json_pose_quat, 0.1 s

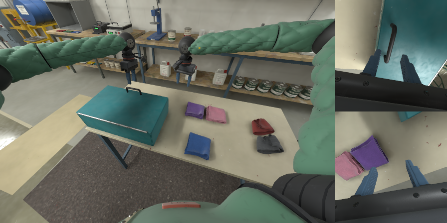R 736 -245 223, 0 0 -100, 67 75 0, 60. L 814 67 231, -15 9 -98, -86 48 18, 42. Base. Head -12 46. Camera 137 -18 627, 68 -14 -72, -21 -98 0
{"right": {"position": [0.736, -0.245, 0.223], "rotation": [0.001, -0.357, -0.934, 0.000], "gripper": 0.060}, "left": {"position": [0.814, 0.067, 0.231], "rotation": [0.044, 0.502, -0.860, -0.077], "gripper": 0.042}, "base": [0.000, 0.000, 0.000], "head": [-0.209, 0.803]}

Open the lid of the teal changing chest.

{"right": {"position": [0.737, -0.244, 0.223]}, "left": {"position": [0.814, 0.067, 0.230]}, "head": [-0.208, 0.803]}
